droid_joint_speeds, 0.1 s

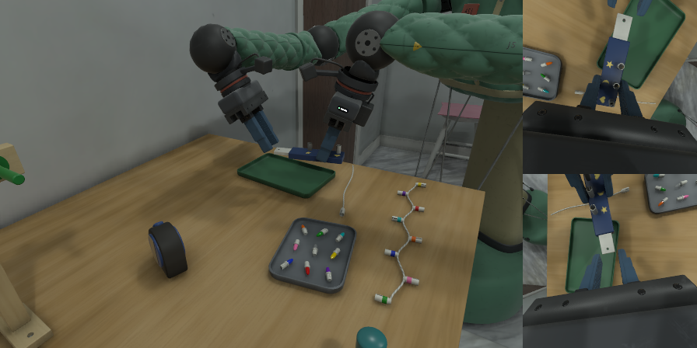R joints 74 -7 -61 45 87 -101 87, 889 249 885, -40 30 -87, 60 80 0, 28. L joints 70 60 -71 108 77 -74 10, 797 317 878, 27 -21 -94, -60 -80 1, 31. Torso joints 597. Camera 1061 847 1132, -22 -86 -46, -96 27 -6

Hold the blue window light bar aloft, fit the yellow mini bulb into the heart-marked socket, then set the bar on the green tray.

[0.00, 0.00, 0.00, 0.00, 0.00, 0.00, 0.00, 0.75, 0.01, 0.00, 0.01, 0.02, 0.00, -0.02, 0.02, 0.81, 0.000]
